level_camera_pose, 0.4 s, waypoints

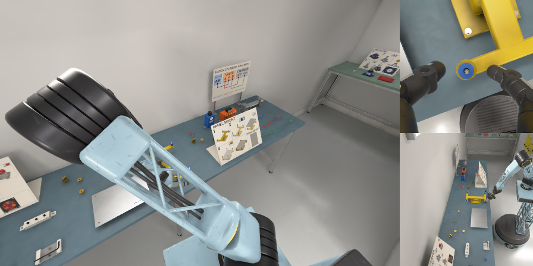R -204 833 487, -7 90 43, 99 0 16, 57, tips 0 -41 176, 30 124 157, 0 39 178, -30 122 159. Base. Camera 928, 0 68 74, 100 0 0
R449708372493590543599500516057t500500500i500500500m500500500r500500500 B500500500

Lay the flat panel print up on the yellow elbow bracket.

R449691372493590543599500516058m500499500r500503497
